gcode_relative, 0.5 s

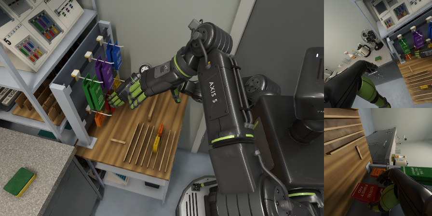R 629 -398 153, 68 -18 -71, 26 97 1, 63, tips 15 7 125, 21 86 126, 4 86 126, -12 85 122, -28 87 109. L 422 -67 583, 0 0 -100, -100 0 0, 96, tips 15 12 123, 21 -106 124, 4 -106 125, -13 -107 122, -28 -104 102. Base. Camera 418 304 1044, -2 -59 -80, -100 -2 4

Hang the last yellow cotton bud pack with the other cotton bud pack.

T1 G91 G1 X-79.7 Y49.9 Z19.6 A3.0 B-4.6 C4.2 S58.6
T1 M100 (thumb) 0.3 1.4 -0.1
T1 M100 (index) 0.0 -0.8 -1.0
T1 M100 (middle) 0.0 -0.3 -0.2
T2 G91 G1 X-0.3 Y-0.2 Z0.1
